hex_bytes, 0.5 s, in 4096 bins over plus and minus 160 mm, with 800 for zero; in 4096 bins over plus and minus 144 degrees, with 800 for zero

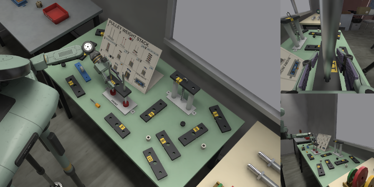R -149 1252 948, 62 42 -66, -72 -1 -69, 55. Base. Camera 1418, -1 82 57, 100 1 0

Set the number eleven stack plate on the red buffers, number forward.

4147F09D4800800800A03800800800
